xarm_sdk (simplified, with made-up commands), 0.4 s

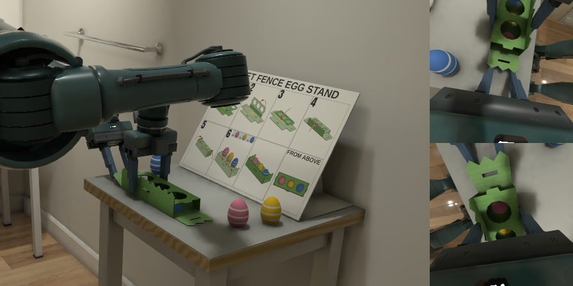R 418 36 27, 0 2 -100, 100 2 0, 71. L 416 150 21, 1 -61 -79, -100 -3 1, 33. Base. Camera -198 -893 421, 63 73 -25, 77 -64 8
right.set_servo_cartesian([418.5, 36.5, 26.8, -180.0, -1.0, 91.1])
right.set_gripper_position(550)
left.set_servo_cartesian([416.1, 149.8, 21.2, 179.6, -37.5, -88.2])
left.set_gripper_position(259)
base.move(0.0, 0.0, 0.0)

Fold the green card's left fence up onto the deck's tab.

right.set_servo_cartesian([418.5, 36.6, 23.8, -179.9, -0.3, 91.6])
right.set_gripper_position(524)
left.set_servo_cartesian([417.4, 129.4, 36.5, 179.6, -37.6, -88.3])
left.set_gripper_position(260)
base.move(0.1, 0.0, 0.0)
